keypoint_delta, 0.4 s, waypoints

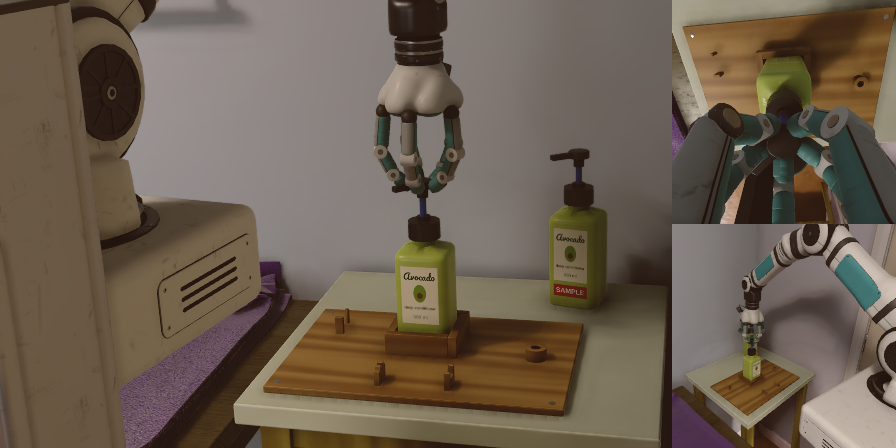R 88 372 1368, -1 100 0, 25 0 -97, 22, tips 0 -19 146, 17 -6 146, 11 15 146, -12 15 146, -19 -6 146. Base. Camera 595, -2 30 95, 100 6 0

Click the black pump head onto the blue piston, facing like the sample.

R500501498503500487496500516t500513494i483506490m488484489r511485490l518506490 B500500500
